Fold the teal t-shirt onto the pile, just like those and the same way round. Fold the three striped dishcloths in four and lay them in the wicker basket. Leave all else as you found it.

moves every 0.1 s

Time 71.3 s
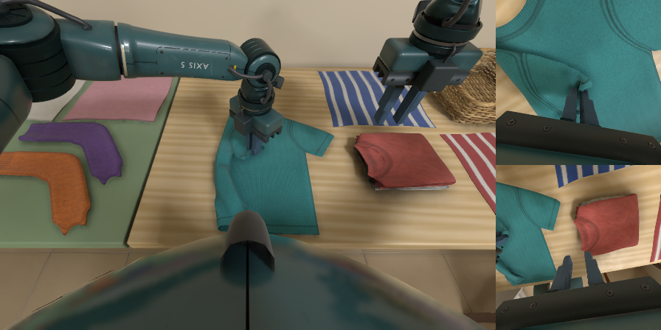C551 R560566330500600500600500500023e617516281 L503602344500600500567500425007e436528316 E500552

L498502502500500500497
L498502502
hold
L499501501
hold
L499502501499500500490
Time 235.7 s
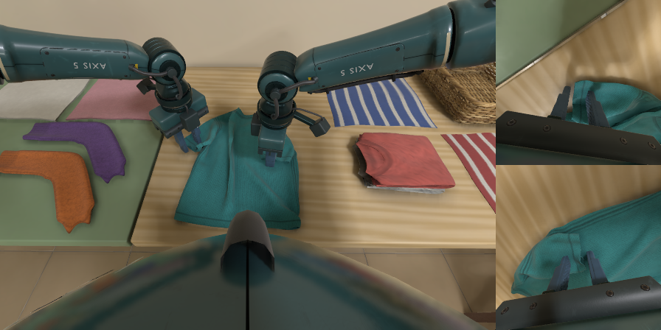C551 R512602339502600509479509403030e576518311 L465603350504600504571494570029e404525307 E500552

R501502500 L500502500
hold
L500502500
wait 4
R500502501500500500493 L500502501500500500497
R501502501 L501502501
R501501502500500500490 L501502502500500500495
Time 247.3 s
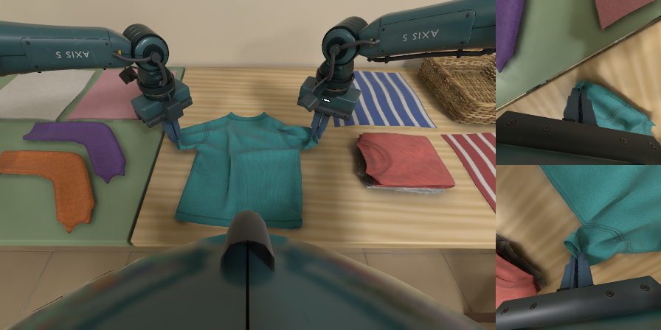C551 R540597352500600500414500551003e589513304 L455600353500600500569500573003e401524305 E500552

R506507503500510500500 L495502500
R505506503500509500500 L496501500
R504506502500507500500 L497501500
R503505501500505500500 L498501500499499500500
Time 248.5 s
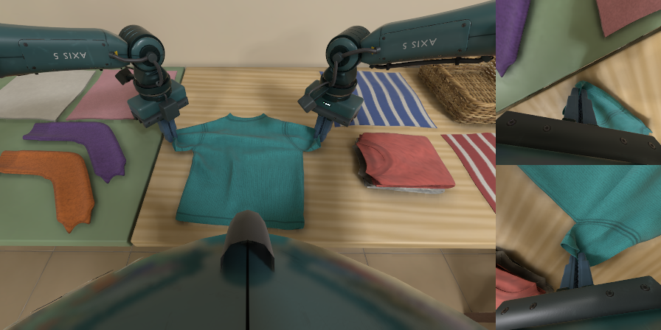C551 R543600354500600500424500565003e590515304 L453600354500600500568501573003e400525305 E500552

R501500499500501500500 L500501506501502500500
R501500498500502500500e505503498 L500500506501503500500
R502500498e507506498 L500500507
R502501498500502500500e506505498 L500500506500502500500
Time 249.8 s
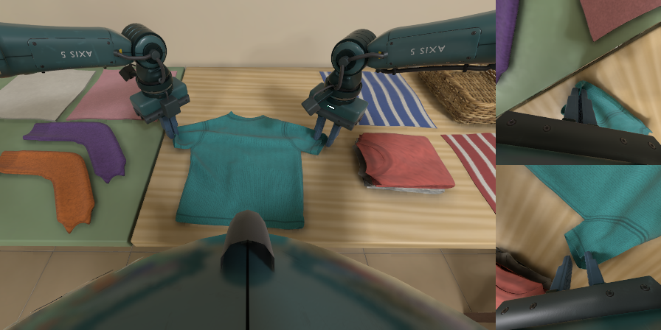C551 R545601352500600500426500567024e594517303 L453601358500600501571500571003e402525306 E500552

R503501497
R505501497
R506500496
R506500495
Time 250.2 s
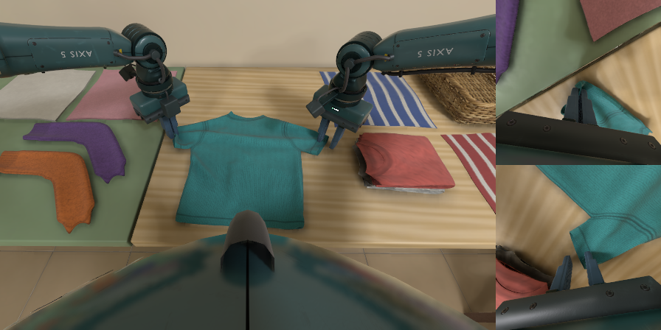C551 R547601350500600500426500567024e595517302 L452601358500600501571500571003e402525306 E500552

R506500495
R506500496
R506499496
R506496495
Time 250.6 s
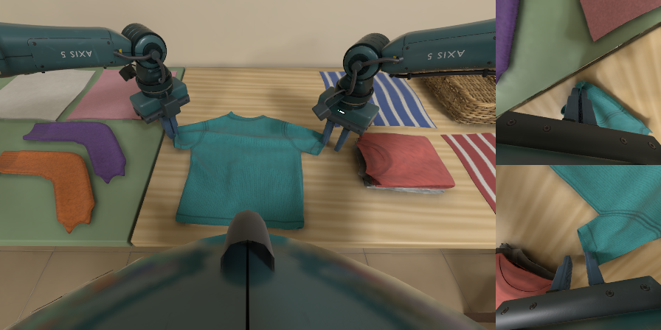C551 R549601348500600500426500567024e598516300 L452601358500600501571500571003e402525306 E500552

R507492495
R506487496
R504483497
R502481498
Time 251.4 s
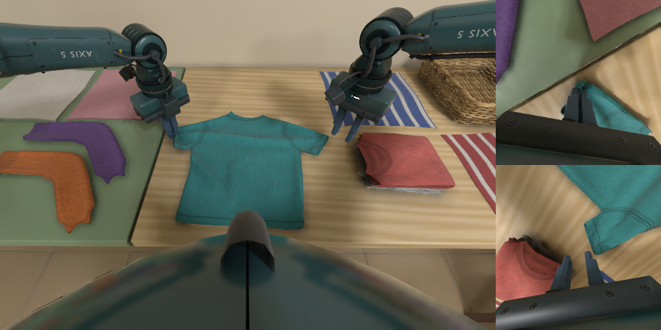C551 R552591346500600500426500567024e602512296 L452601358500600501571500571003e402525306 E500552

hold
R499500499
R496498498500498500500
R491495495500496500500
R485491491500493500500
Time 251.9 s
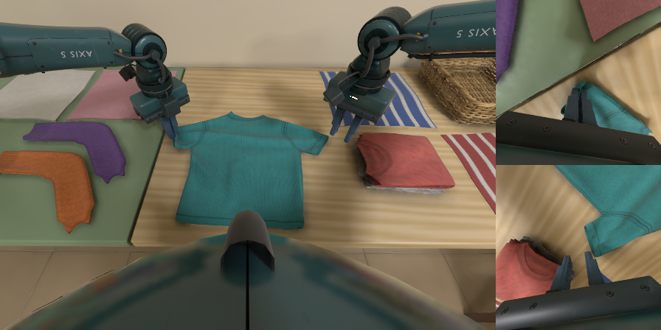C551 R550591345500600500424500565024e601512296 L452601358500600501571500571003e402525306 E500552

R480488487500491500500
R475486484500489500500
R471485481500488500500e489488503
R468486480500487500500e486487504
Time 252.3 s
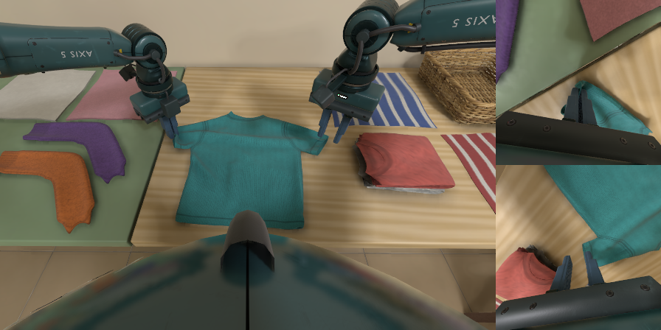C551 R540585339500600500415500553024e598508297 L452601358500600500571500571003e402525306 E500552

R468489481500486501503e485490506
R467493481500487501500
R467495481500488500500
R466498481500490500500
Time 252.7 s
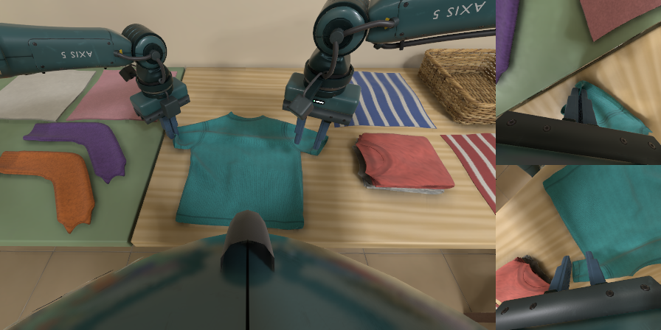C551 R526581331500600501407500535027e591504300 L452601358500600501571500571003e402525306 E500552

R465500480500492500500
R465501480500494500500
R465501480500494500500
R465501480499494501500
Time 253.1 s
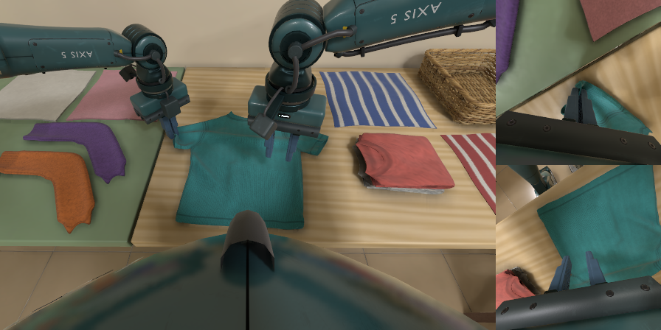C551 R511582322500600501403500525027e580503304 L453601358500600501571500571003e402525306 E500552

R464502480499494501500
R464502482500494500500
R464502482500493500500e465497505
R465502483500493500500
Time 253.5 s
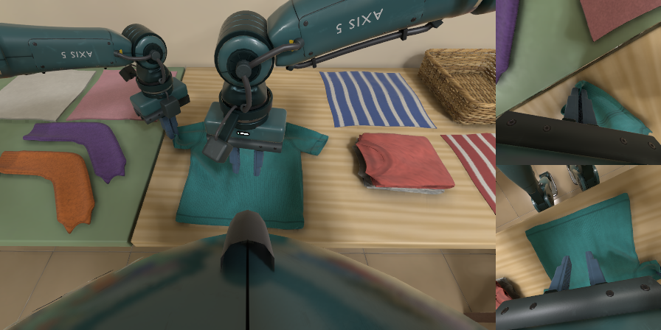C551 R496582314500600500401500516027e566502308 L453601358500600501571500571003e402525306 E500552

R465503484500494501500
R465504486500495500500 L500499500
R466505488500495500500
R467510490500497499500
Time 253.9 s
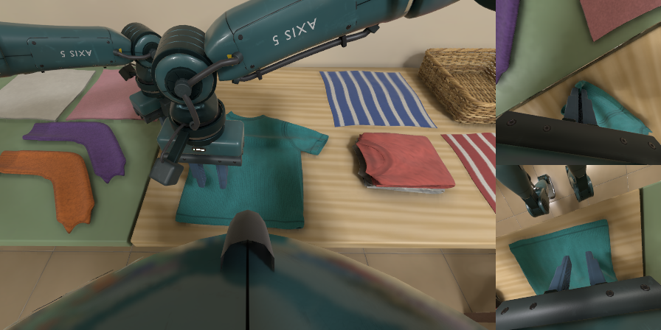C551 R481584308501600500400501508027e551503309 L453601358500600501571500571003e402525306 E500552

R468515491500499499500
R472518493500500499500
R478518495500500499500
R484515497
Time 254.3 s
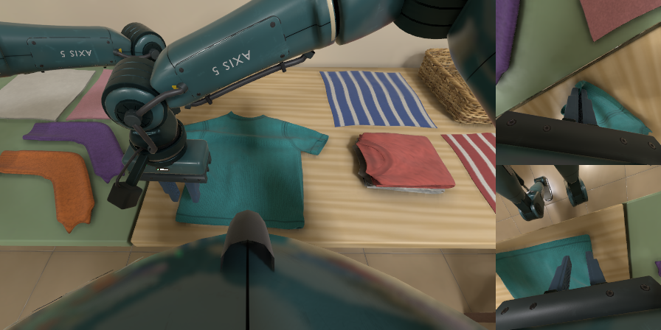C551 R469591305503600500400503507027e538508309 L453601358500600501571500571003e402525306 E500552

R488510498
R493505499501500500500
hold
hold
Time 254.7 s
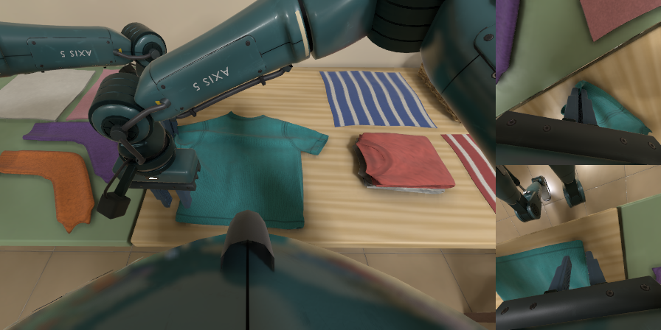C551 R465593305503600500400503507027e533510309 L453601358500600501571500571003e402525306 E500552

hold
R500505499
R500510498499500499500
R499513498
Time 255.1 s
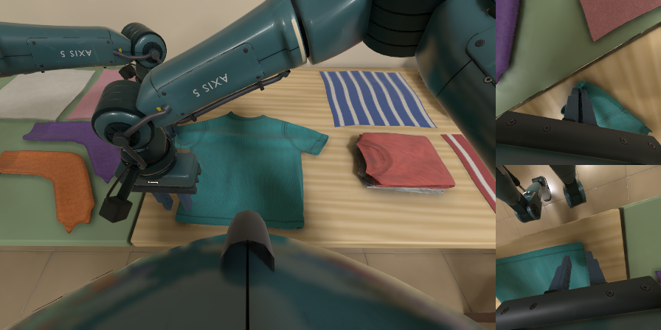C551 R465596304504600500400504507027e533511309 L452601358500600501571500571003e402525306 E500552

R499512499
R499512498
R499511498
R499507499500500499500
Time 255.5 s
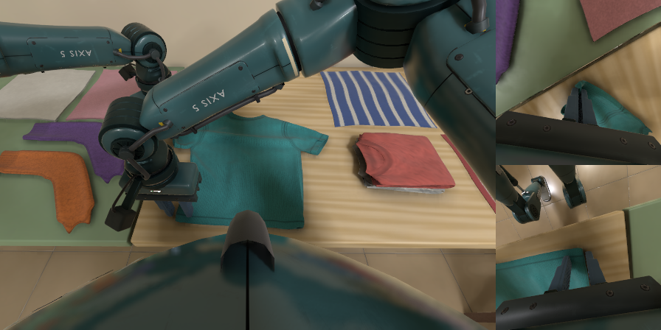C551 R465601303504600500400504507027e531514309 L452601358500600501571500571003e402525306 E500552

hold
hold
hold
R500501499
R500503500
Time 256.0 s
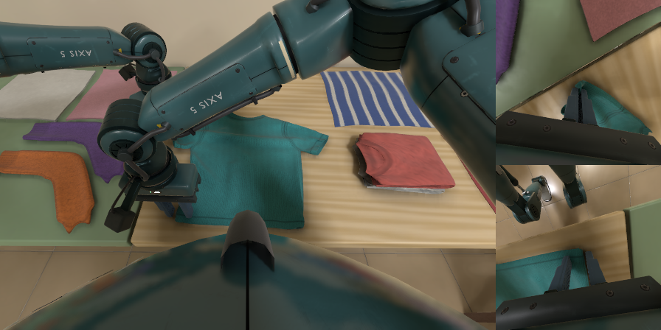C551 R465601303505600499400505507027e530514309 L452601358500600501571500571003e402525306 E500552

R500505500
R500506500
R501505500
R501504500
hold
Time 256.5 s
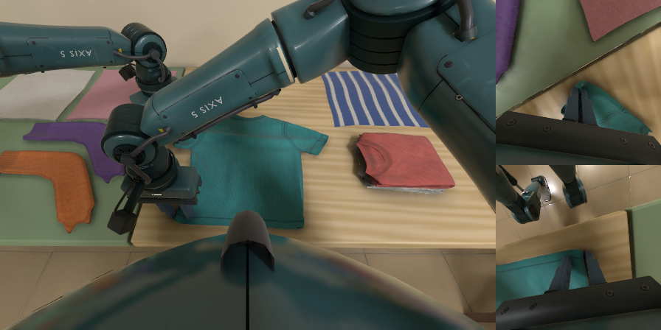C551 R465603303505600500400505507027e530515309 L452601358500600501571500571003e402525306 E500552

hold
R500503500
R500502500
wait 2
R501502500500500501495
R502502500
R503503500500500500492
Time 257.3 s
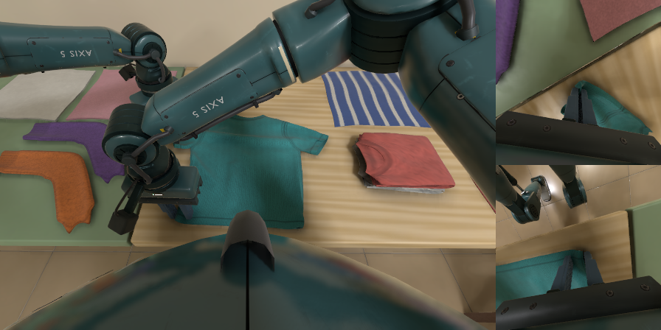C551 R465603303504600500400504507022e530515309 L452601358500600501571500571003e402525306 E500552

R503502500
R502502500500500500497
R503502500
R503502500500500500497
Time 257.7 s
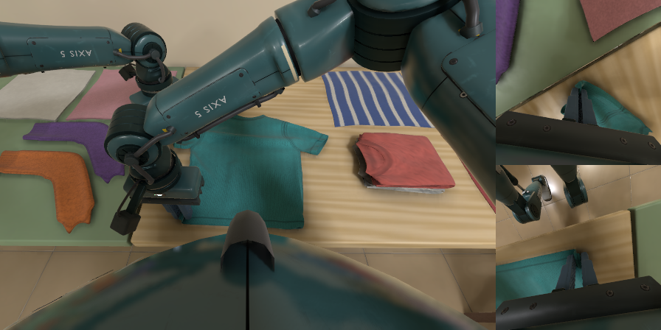C551 R466603303505600500400505507012e531515309 L452601358500600501571500571003e402525306 E500552

R504502500
R503503500500500500497
R503502500
R503502500
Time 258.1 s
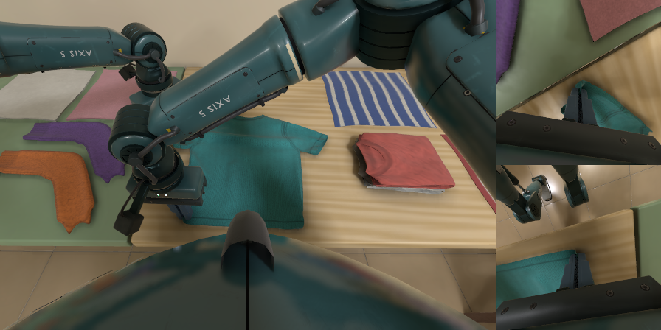C551 R467603303505600500400505507003e532514309 L452600358500600501571500571003e402525306 E500552

hold
R502503500
hold
R501502500
hold
R501503500
hold
hold
R501502500
hold
hold
R501503500
hold
hold
R501502500
hold
hold
R501503500
hold
hold
hold
R501502500
hold
hold
R501503500
hold
hold
R501502500
hold
hold
R501503500
hold
hold
R501502500
hold
R501503500
hold
hold
R501502500
hold
hold
R501503500
hold
hold
hold
R501502500
hold
hold
R501503500
hold
hold
R501502500
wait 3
R501501500499500501500 L500497500500502500500
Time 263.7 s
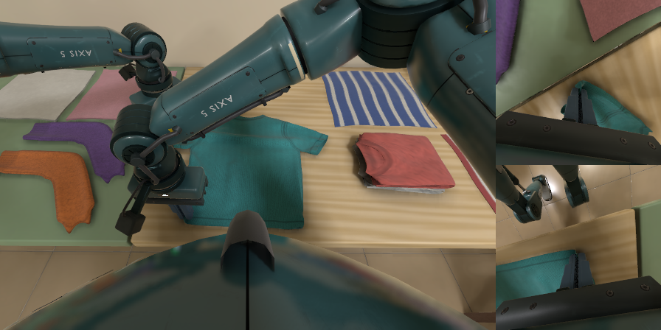C551 R468603303505600500400505507003e532514309 L452601358500600501571500571003e402525306 E500552

R501500500 L501493500499504501500
R501498500500500502500 L502488500499506501500
R501495500500500502500 L503485500499508501500
R502493500500500503500 L506482499498511502500
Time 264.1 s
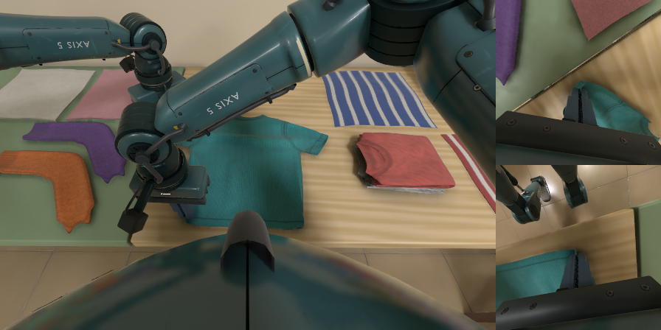C551 R468602303502600499400502507003e534514310 L453596358499600500576501565003e403523306 E500552

R502493499500500503500 L509480499498512502500
R503492500500500504500 L513480500498512502500
R504492500500500504500 L515481500498512502500
R505493500500500503500 L518483499498512502500e517488506
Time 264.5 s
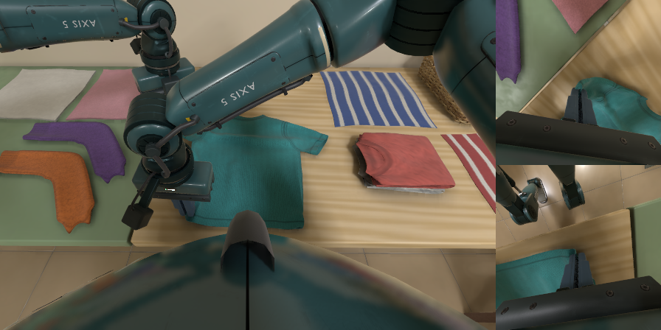C551 R469598303497600499400497507003e539511310 L458588357495600498586505550003e407520308 E500552

R505494499500500503500 L519484499498512502500
R505494499500500503500 L521486499498512502500
R506495500500500503500 L523487499498512502500
R507495500500500504500 L525490499499512502500
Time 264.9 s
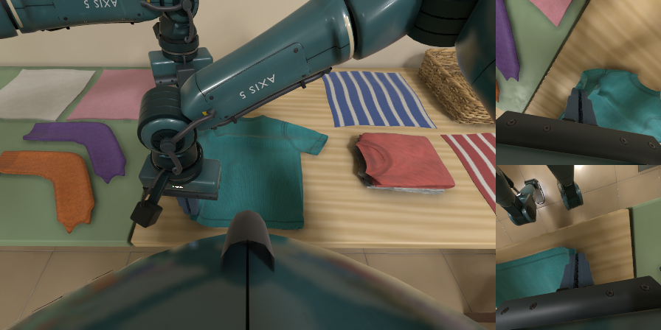C551 R472596303492600500401493507003e544510311 L467582357491600496594509534003e415516310 E500552

R507496499500500504500 L526492498499512502500
R508497499500500503500 L527495498498512502500
R507498499499500503500 L528497499498512501500
R508498500499500503500 L528500499498512501500
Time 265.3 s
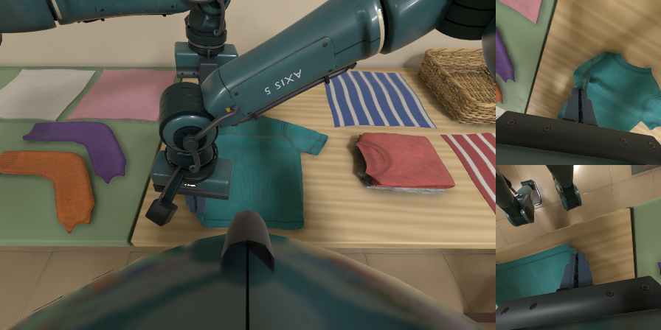C551 R475595302487599499401487507003e550509311 L478579356488599496598512516003e426516313 E500552

R507499500500500504500 L527501498498512502500
R507500499500500504500 L527503498499512502500
R508501499500500503500 L527506499499512502500
R507502499500500503500 L525509499498512502500
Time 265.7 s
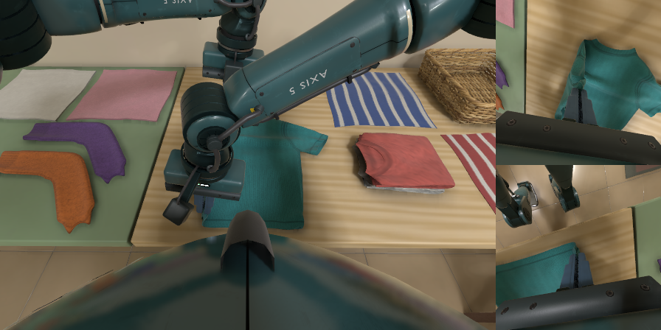C551 R478594302482598499402482507003e556508311 L490580355484599496599516499003e437518315 E500552

R506503499500500503500 L523511499498512502500
R506504499500500503500 L522512499499512501500
R506504499500500503500 L521514499499512501500
R505505500500500504500 L518516499498512502500
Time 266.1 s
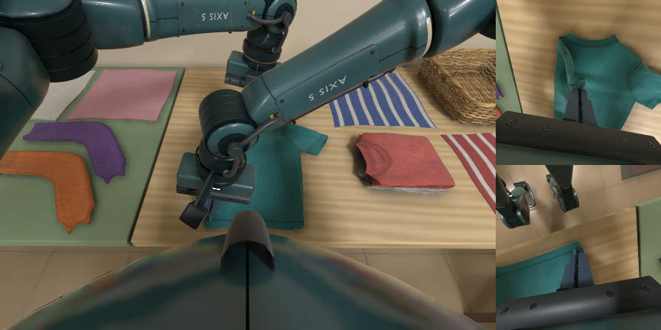C551 R480596302478597500403478507003e560509311 L499586355481598497597518481003e448521315 E500552

R504505500500500504500 L516518499498512502500
R504506500500500503500 L513520499499512502500
R503506500500500503500 L510520500499512502500
R502507499500500503500 L507519500499511502500
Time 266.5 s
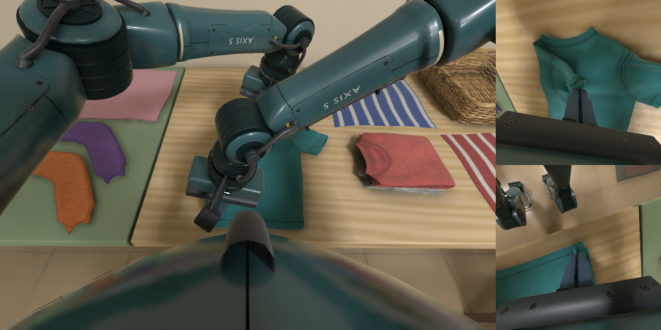C551 R482598302472596500404473507003e564511311 L505594354478597498591520464003e456527315 E500552

R501506500500500503500 L504516500499510501500
R500504500500500502500 L502513500499508501500
R500503500500500502500 L501509499499505501500
L500505499
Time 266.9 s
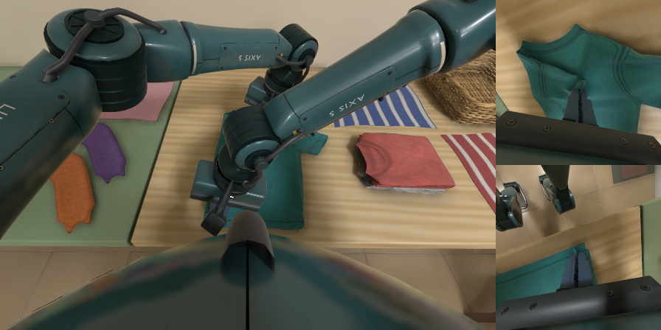C551 R482600302469595500405469507003e565513312 L506599354476597500586521454003e459530314 E500552

L500501500500501500500
hold
hold
R502500500500500500507 L501500500500500500510
R503500500500500500514 L503500499500500500514
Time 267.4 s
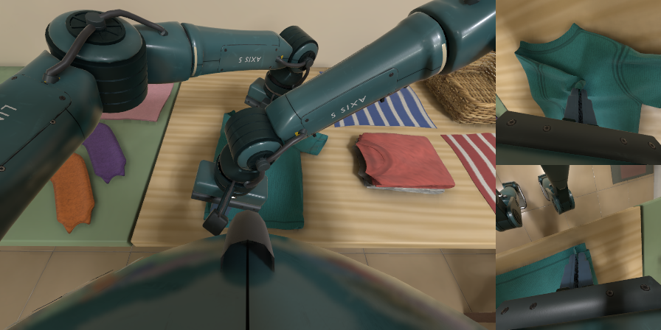C551 R483600302469595500405469507006e566513312 L506600354476597500586521453005e459530314 E500552

R504500500 L504501499
R504500500500500500509 L504501499500500500510
R504500500 L504500499
R505501500 L505500499
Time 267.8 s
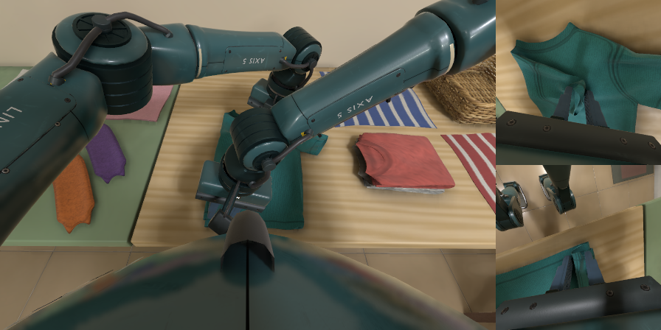C551 R484600301469595500405469507024e567513311 L508600354476597500586522453024e460531314 E500552

R507500500 L506500498
R508500500 L507500497
R509500499 L508500497
R509500499 L508500498
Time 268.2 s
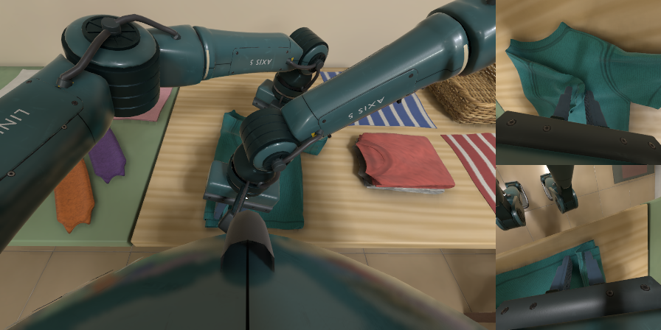C551 R488601301469595500405469507024e571513311 L511600353476597500586522453024e463531313 E500552

R509500500 L509500498
R509499500 L508500498
R509496499e508494496 L508497497
R509492500e508491495 L508492497
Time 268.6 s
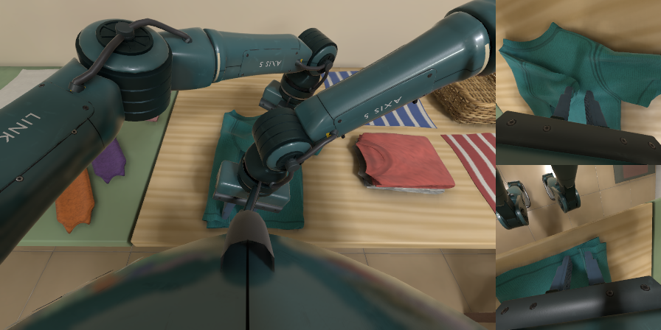C551 R491600301469595500405469507024e574512309 L514599352476597500586521453024e466532312 E500552

R507487500 L507486498
R505483500 L505483499
R503482500 L503482499
R501483500 L501483499
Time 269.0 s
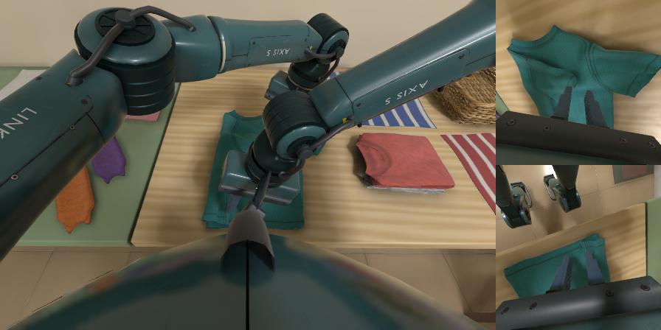C551 R494593301469595500405469507024e578508307 L517593351476597500586522453024e468528311 E500552

R501489499 L500489500
L500496501
hold
hold
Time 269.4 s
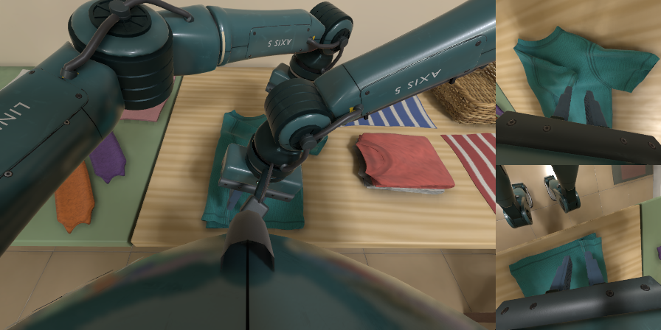C551 R494591301469595500405469507024e579506306 L517590351476597500586522453024e468527311 E500552

R505498499500500499500 L498498500500500499500
R512495498500501498500 L497495500500499499500
R520492497499502497500 L496492501500498498500
R526490497499503496503 L495490501501497497500
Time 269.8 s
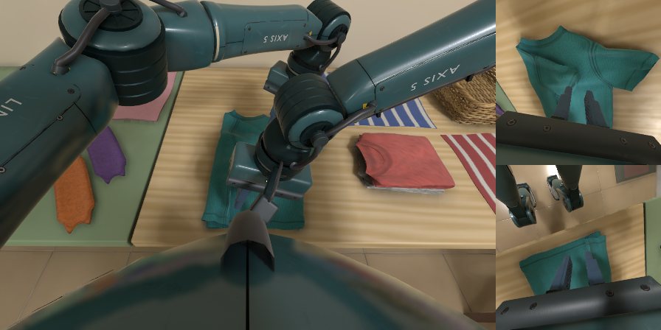C551 R497589300471596500405471508024e583505304 L516589351477597500586521454024e466526312 E500552

R533487499499504496500 L493488501501497496500
R538486500499504495500 L492487500501496496503
R541488501499504494500e532492476 L491489499501496496500
R540490503499504494500 L491490498501496496500
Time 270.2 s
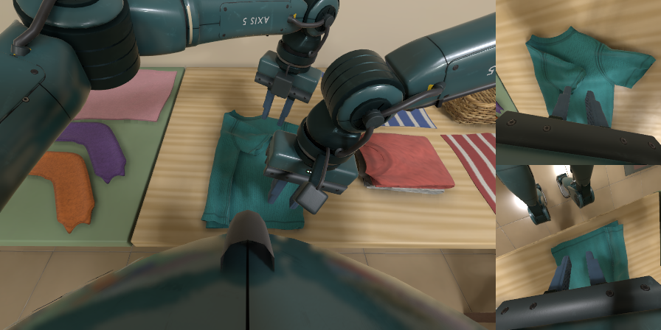C551 R514583300478598500404478515027e596502295 L512583351483599500590516459027e457522314 E500552

R539492505499504494500 L491492497500495496500
R540494508499505495500 L492494495500495496500e481491501
R543495512499506495500 L490495491501495496500
R544495515499507495500 L489495487501495496500
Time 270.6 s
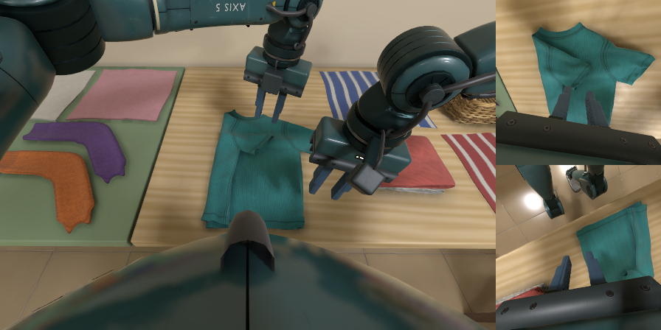C551 R532580303485599500404485522027e609504284 L509580349489599500593510466027e448518314 E500552

R542496519499507495500 L489496484500495496500
R539497523499507495500e516505482 L489497482500495496500
R531498527499506495500e506501492 L491498479500495497500
R522499531500507496500e499499501 L494499477500494497500
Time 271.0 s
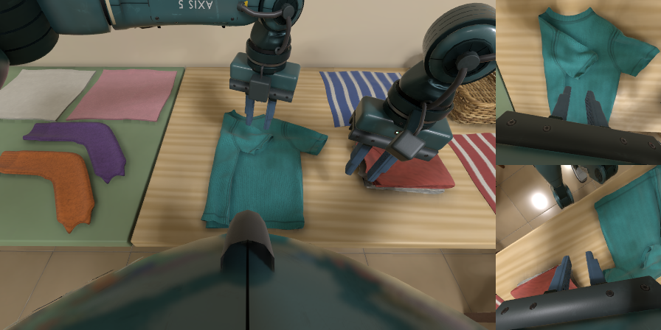C551 R548579312491600500405492532027e616506276 L504579341495600500596505473027e438515314 E500552

R512502535500507497500 L500501473500494498500
R505504539500507497500 L508503470500495499500
R499505542501507497500 L516505465500495500500
R495507544501508498500 L522507462500495500500
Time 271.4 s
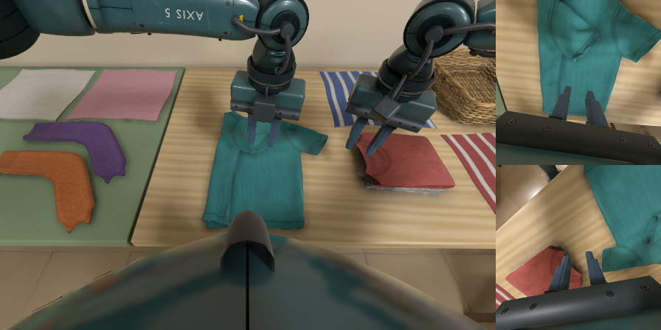C551 R551580328495600500409496541027e611506283 L507580328497600500598503481027e436514314 E500552

R493509542501508499500 L525509461500495500500
R492511539501507499500 L524511463500495500500
R492514534502505499500e477503522 L522514465500496500500
R491517528502504500500 L518517469501497500500
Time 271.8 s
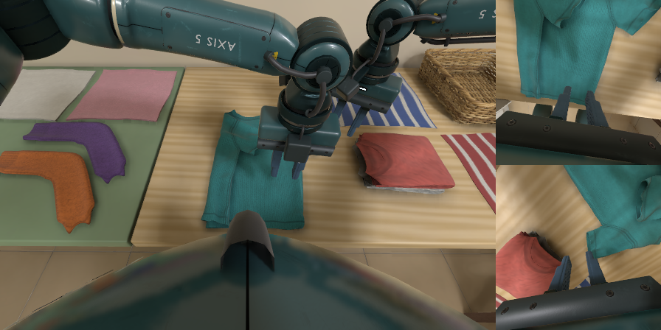C551 R548585345497600501414497550027e602508294 L516585312496600500599504488027e445514314 E500552

R492519522 L515519474
R492519517501502501500 L513519479500499500500
R494516512 L509515485500499500500
R496511508 L506511490500499500500
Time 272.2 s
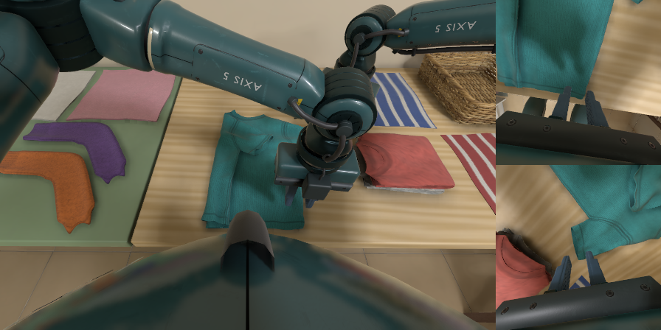C551 R545592352496600502415495553027e596512300 L521592302496600500599504490027e452517314 E500552

R498506504 L503506495e505500499
hold
hold
hold
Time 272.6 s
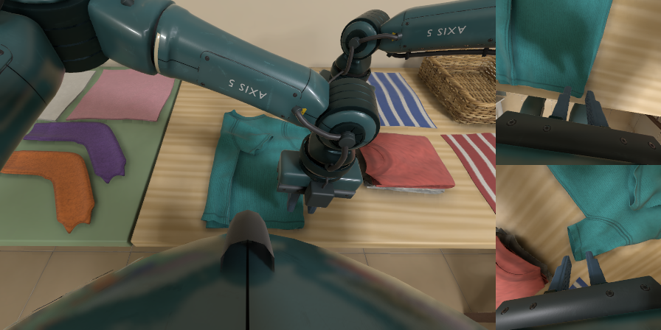C551 R544594353496600502415495553027e595513301 L522594301496600500599504491027e454517313 E500552

R500505500 L500505499
R500509500 L501510498
R500512499500501500500 L501512497500500501500
R500512499 L501512498
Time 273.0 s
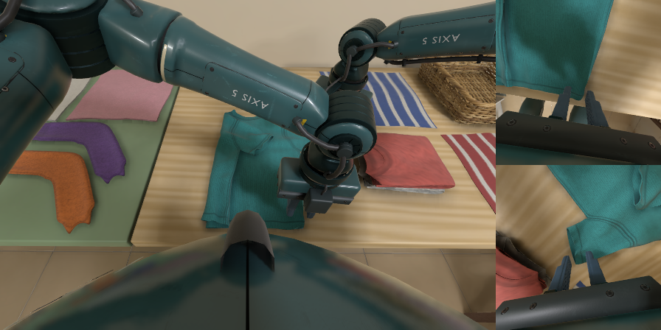C551 R544597353496600503416495553027e595514301 L522597300495600500599505491027e455519314 E500552

R500512499 L502512497
R500511500 L502512497
R500507500
L500502500
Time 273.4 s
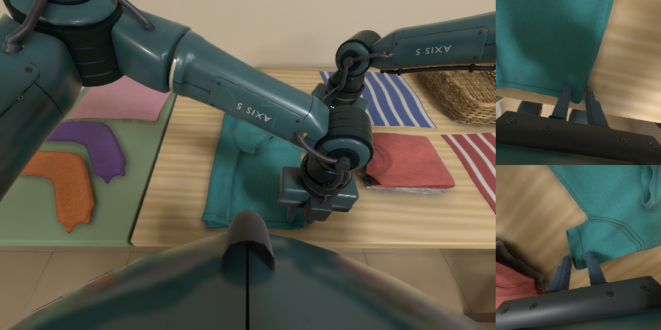C551 R544601353496600503416495553027e595516302 L523601300495600500599505491027e457521314 E500552

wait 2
R500501500 L500501500
R500503500 L500503500
R500505500 L500505500500499500500
R500506501 L500506500
